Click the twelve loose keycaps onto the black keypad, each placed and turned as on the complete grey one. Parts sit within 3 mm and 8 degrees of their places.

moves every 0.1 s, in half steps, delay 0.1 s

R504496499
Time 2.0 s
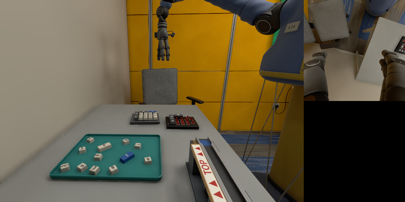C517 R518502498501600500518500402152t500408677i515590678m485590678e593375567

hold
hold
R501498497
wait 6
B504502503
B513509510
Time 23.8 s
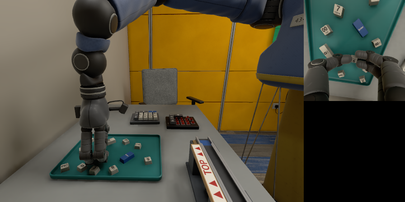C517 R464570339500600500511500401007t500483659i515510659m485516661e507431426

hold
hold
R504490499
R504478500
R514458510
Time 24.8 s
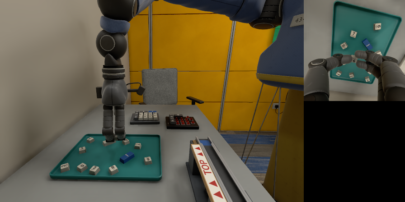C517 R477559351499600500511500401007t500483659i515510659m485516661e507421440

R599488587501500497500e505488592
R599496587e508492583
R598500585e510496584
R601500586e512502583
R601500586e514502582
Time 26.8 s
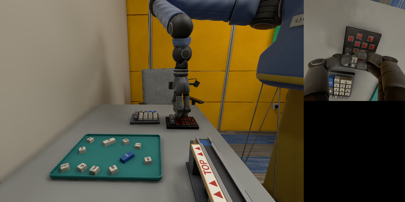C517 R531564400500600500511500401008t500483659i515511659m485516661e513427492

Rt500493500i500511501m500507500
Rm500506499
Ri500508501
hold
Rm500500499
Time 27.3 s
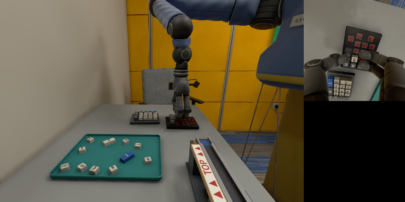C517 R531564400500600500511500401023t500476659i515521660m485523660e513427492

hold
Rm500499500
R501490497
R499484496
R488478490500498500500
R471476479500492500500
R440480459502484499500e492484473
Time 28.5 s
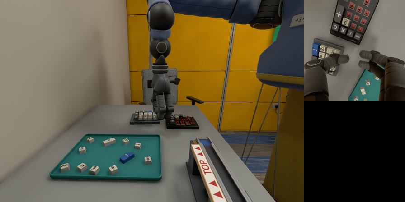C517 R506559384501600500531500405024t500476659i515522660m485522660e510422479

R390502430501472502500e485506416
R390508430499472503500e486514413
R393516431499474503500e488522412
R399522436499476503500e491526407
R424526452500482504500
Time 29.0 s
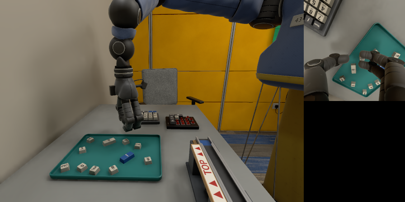C517 R476562366502600501553500415024t500476659i515522660m485522660e507423456

R455524470500488504500
R482514487
R497502497
hold
hold
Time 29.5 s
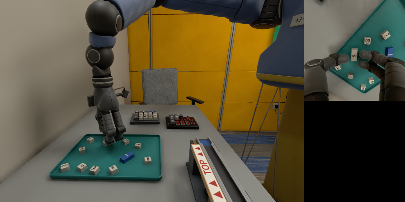C517 R464567358501600501561500421024t500476659i515522660m485522660e506427444

hold
hold
R504506499t500502499i500499500m500499500
R504514499t500504498i500498499m500498499
R504516499t500501500i500499500m500499500
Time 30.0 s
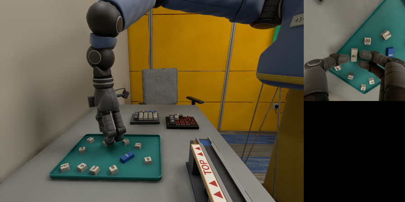C517 R465569358500600500561500421022t500477658i515522660m485522660e506428444

R502510499t500502499i500498499m500498499
Rt500503501i500496501m500496501
R502498499t500504501
Ri500496501m500496501
Rt500504500i500495500m500495500
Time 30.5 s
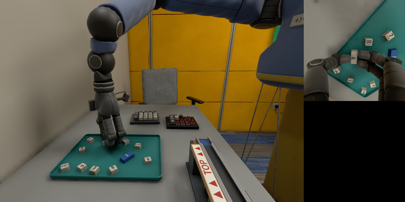C517 R465570358500600500561500421014t500481659i515518660m485518660e506429444

Ri500495500m500495500
Rt500501500
Rt500501499i500499499m500499499
Rt500503497i500498497m500498497
Ri500498498m500498498
hold
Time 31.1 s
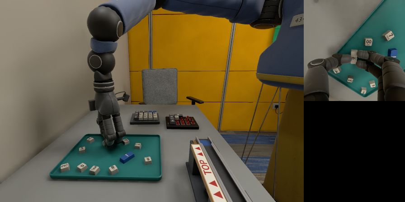C517 R465570358500600500561500421011t500482659i515515660m485515660e506429444

Rt500504498i500497499m500496499
Ri500496499
Rt500505497
hold
hold
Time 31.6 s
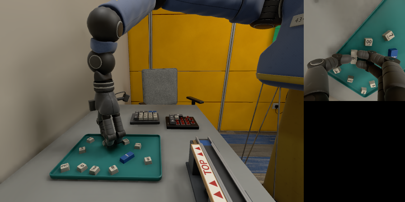C517 R465570358500600500561500421011t500482659i515515660m485515660e506429444

R502488499
R504476500
R519458504500494500500
R538446511500488500500
R569452525500480500500e508456538
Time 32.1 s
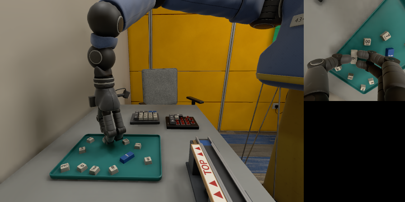C517 R466566359500600500562500422011t500482659i515515660m485515661e506427446

R597468536502472499500
R612480543502466499500
R618484545501464497500e510474554
R619488545501462497500e510476550
R621494544501462497500e509484546
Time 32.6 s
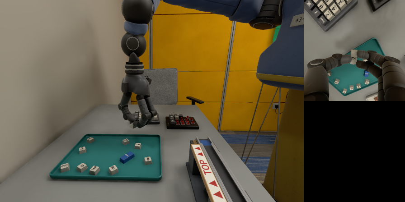C517 R490558368499600500580501440011t500482659i515515660m485515661e509415460

R621498544501464497500e507490542
R619500545501464497500e507492536
R619500545501464497500e506496532
R619502543501464497500e500530545
R616506542501464497500e497542542
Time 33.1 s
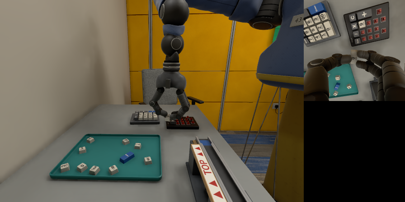C517 R521557381499600500596501470011t500482659i515515660m485515661e511411470

R607512541501466497500e497532527
R582514529501474497500e498518505
R551516517502484499500
R526510505t500505498i500495498m500495498
R509502501
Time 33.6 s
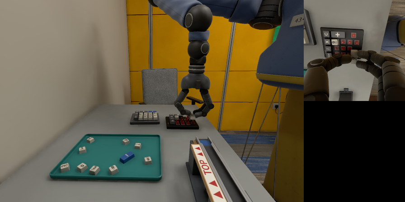C517 R545561390500600500600500497011t500482659i515515660m485515661e510418474

R502498499499500498500
hold
hold
hold
hold
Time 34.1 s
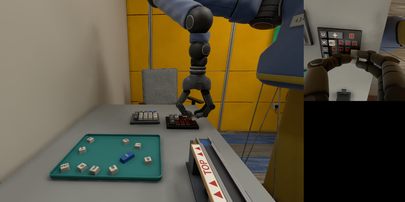C517 R545561390501600500600499497010t500481659i515514660m485514660e510418475

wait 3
R504504500
R505510502t500505497i500497498m500497498
R504514500t500502499i500499499m500499499
R504512499t500499500i500501500m500501500
R504508499t500497500i500502500m500502500
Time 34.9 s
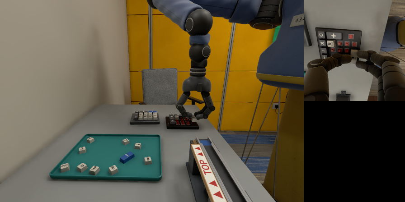C517 R546563391501600500600499497010t500481659i515515660m485514660e510420475

R502502499t500496500i500504500m500504500
Rt500494500i500508500m500508500
R502498499t500496500
Rt500498499
hold
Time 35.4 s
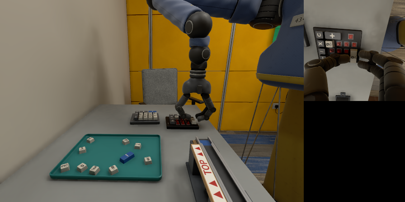C517 R546564391501600500600499497023t500476659i515521660m485521660e509421474

hold
hold
R502490499
R501484497
R491478488500502500500
R476476477500508500500
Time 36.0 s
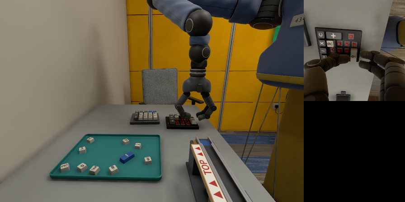C517 R546563390501600500600499497025t500476658i515523660m485523660e510420475

R451478456500516500500e500484478
R429486437500522500500e497488463
R417492427501526502500
R412496424501528502500
R412496424500528500500e492512450
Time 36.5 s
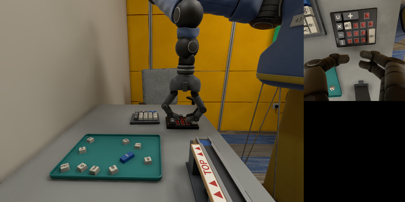C517 R529559376501600501598499479025t500476658i515523660m485523660e509417467

R412498426500528500500e492512445
R412496426499528503500e493514447
R413498424499528503500e493516443
R413502424499530503500
R413508424499530503500
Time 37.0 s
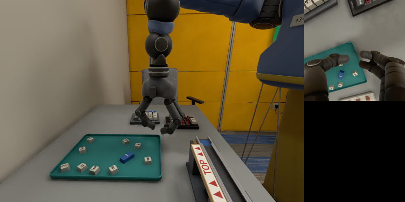C517 R504560356502600501589499454025t500476658i515523660m485523660e507420452

R415516427500528504500
R421522432500524504500e498538426
R442526449499518503500e500532442
R465524468499512503500
R484514487
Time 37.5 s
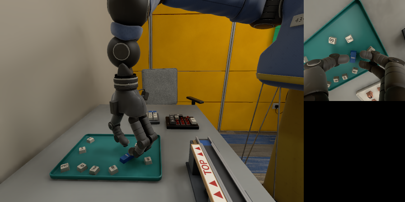C517 R485566339501600501577499436025t500476658i515523660m485523660e507428434

hold
hold
hold
R504508499t500502500i500499500m500499500
R504516499
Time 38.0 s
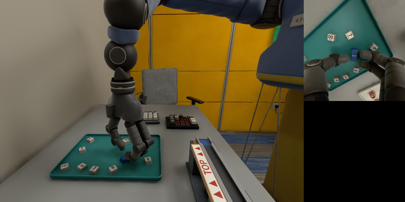C517 R483567338500600500576500435025t500476658i515523660m485523660e507430432

R504516499500502500500t500504499i500498499m500498499
R503508501t500503500i500497500m500496500
R503502501t500504500i500495500m500495500
R502500499i500495500m500495500
Rt500503500i500495500m500495500
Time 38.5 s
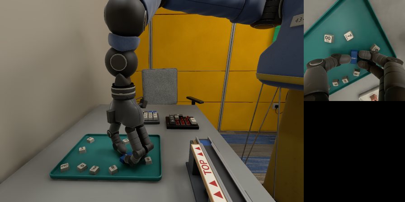C517 R483570338500600500575500434016t500480658i515519660m485519660e506432432

Rt500503500i500495500m500495500
R502496499t500503500i500496500m500496500
Rt500499499i500500499m500499499
Rt500501498i500499498m500498498
Rt500503497i500498498m500497498
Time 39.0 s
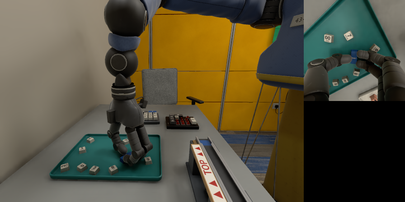C517 R483570338500600500575500434011t500482659i515515660m485515660e506432432

Rt500504498i500497499
Rt500505498m500497499
Ri500496499
Rm500496499
hold
Rm500496498
R502496499
R502490499
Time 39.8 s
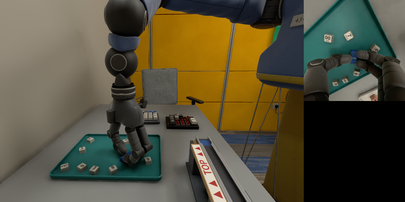C517 R483570338500600500575500434010t500482658i515515660m485515660e506432432

R504478500500498500500
R515458511500488500500
R529446525500472500500
R551452551500448500500e505444547
R571468576502424499500
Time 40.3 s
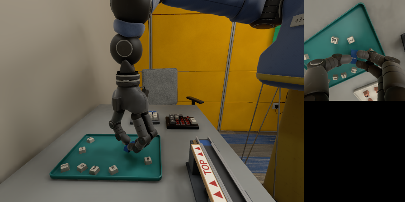C517 R487562342500600500584500446010t500482658i515515660m485515660e507426436

R585478590502412499500
R588482593502408499500e511452575
R589488595502406499500e513456574
R591496594501406497500e510486582
R589500595501406497500e507508592
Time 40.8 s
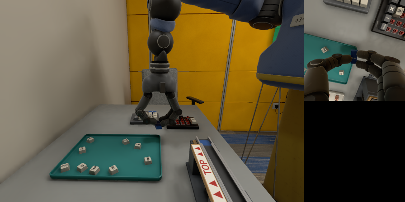C517 R509557366499600500597501525010t500482658i515515660m485515660e509411455

R589500595501406497500e509512591
R589500595502406499500e510526595
R588502593502408499500e510548601
R586506592504410499500e511554598
R581510585502414499500e516536582
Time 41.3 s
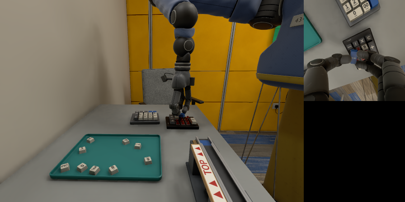C517 R534558394500600500537500593010t500482658i515515660m485515660e513418485

R562514562502436499500e512524555
R539514536502460499500e507532540
R518510514501482497500e505530524
Re504516516
R502498499502500499500
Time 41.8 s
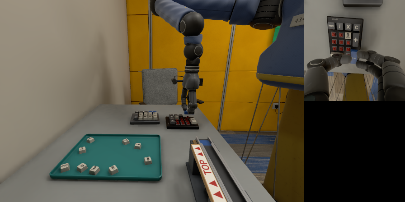C517 R543561404501600500503500600010t500482658i515515660m485515660e514424494

hold
hold
R500502500
R501508502t500504498m500497499
R501512502t500501500i500499500m500499500
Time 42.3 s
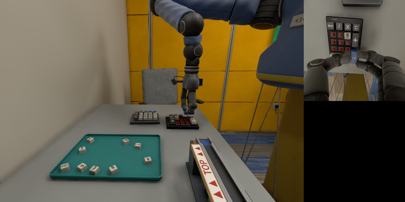C517 R543562404501600500503500600010t500482658i515515660m485515660e514424494

R502512499t500499500i500501500m500501500
R504508499t500498500i500503500m500503500
R504504499t500496500i500504500m500504500
Rt500495500i500507500m500507500
hold
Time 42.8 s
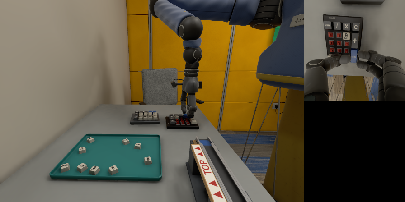C517 R543565405501600500503500600018t500478659i515519660m485518660e514427494

hold
hold
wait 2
R501490497
R499484496
R486478492500502500500
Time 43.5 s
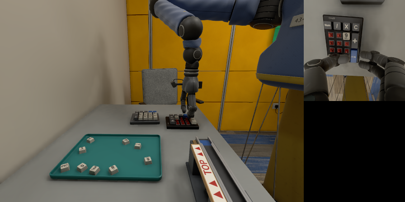C517 R543564405501600500503500600024t500476659i515522660m485522660e514426494

R470476483500506500500
R437480468500512500500e500486494
R408484454500516500500e495488476
R387490444501520502500e490494467
R384494443501520502500e487504460
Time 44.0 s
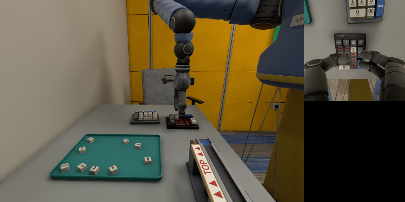C517 R527559397501600500513499599024t500476659i515522660m485522660e513422489

R385496445501520502500e486508456
R385498445499520503500e486508452
R385498445499522503500e486508452
R385496445499522503500e486510445
R385496445499520503500e486514439
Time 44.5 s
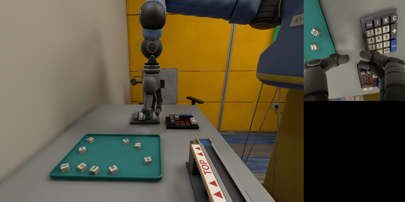C517 R498559383501600501530499595024t500476659i515522660m485522660e510423478

R384498443499520503500e486516428
R384504443500520504500
R385510445500520504500
R388516448501520502500
R396522452501518502500
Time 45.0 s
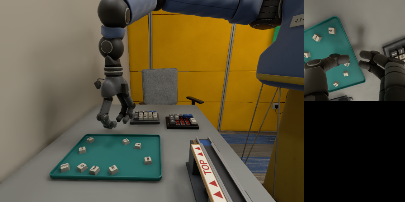C517 R467561368501600500547499588024t500476659i515522660m485522660e506427458

R424526462500514504500
R453524477500510504500
R479514491
hold
hold
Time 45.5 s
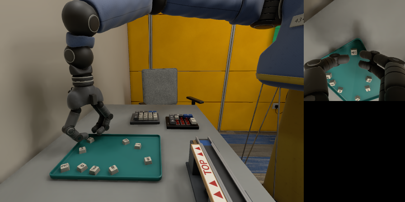C517 R449567360501600501557499582024t500476659i515522660m485522660e505435442

hold
R501508497501502502500t500501500i500499500m500499500
R501518497500504500500t500502500
R502518499i500498500m500498500
R502510499t500504500i500496500m500496500
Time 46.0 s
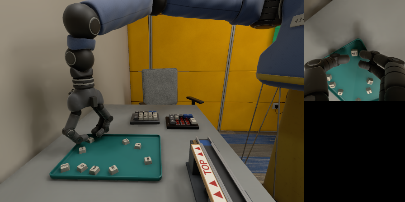C517 R449569360500600501558499581022t500477659i515522660m485522660e505437442

Rt500504500i500495500m500495500
R504498499t500504500i500495500m500495500
Rt500503500i500495500m500495500
Rt500503500i500495500m500495500
Rt500503500
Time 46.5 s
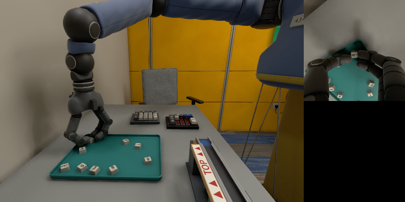C517 R449571360501600500558499581011t500482659i515516660m485516660e505438442

Rt500500499i500499499m500499499
Rt500502498i500498498m500499499
Rt500503497i500496497m500498498
hold
Rt500505498i500495498m500497499
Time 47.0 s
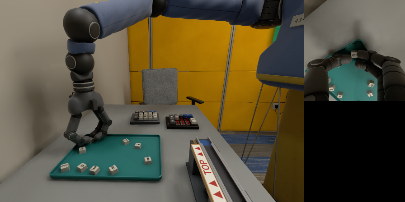C517 R449571360501600500558499581009t500482658i515516660m485512659e505438442

hold
Ri500494498
hold
Rm500499500
hold
R504490499
R506478500
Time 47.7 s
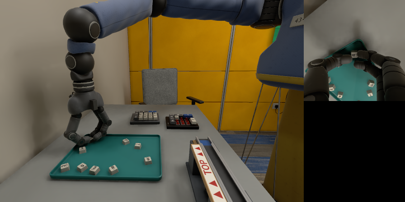C517 R449570360501600500558499581007t500483659i515516661m485509658e505438442

R519456504501506502500e501478515
R538444509501514502500t500505498i500492497e502466529
R572452520500526500500
R603470530499536498500
R619480536499544498500
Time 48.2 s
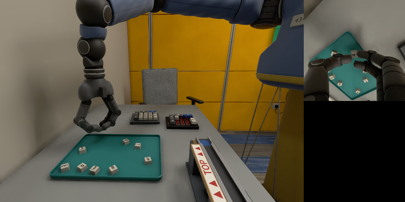C517 R459560363499600500569500572006t500483659i515516661m485509658e505431450

R625484536499546498500e506504573
R627490536501546497500i500493496e507504564
R627496536501546497500e507514557
R627498536501546497500e507520557
R627500536501546497500t500504498e507518553
